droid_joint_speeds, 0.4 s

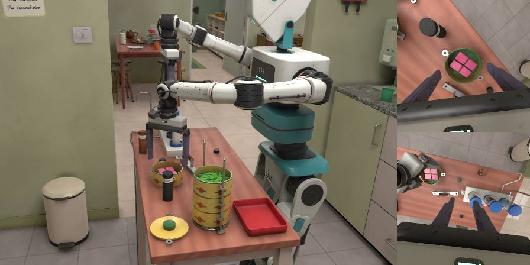R joints 112 17 -88 73 108 -104 58, 500 -78 296, 0 0 -100, 0 -100 0, 50. L joints 94 21 -100 74 96 -82 -77, 546 111 90, 0 0 -100, 78 -62 0, 128. Torso joints 391. Base. Camera 800 1360 682, -27 -90 -36, -96 27 3

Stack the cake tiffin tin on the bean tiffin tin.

[-0.01, 0.00, 0.00, 0.01, 0.00, 0.01, 0.00, 0.61, -0.11, -0.01, -0.05, -0.02, -0.07, 0.12, 0.00, 0.00, 0.004, 0.000, 0.000, 0.000]
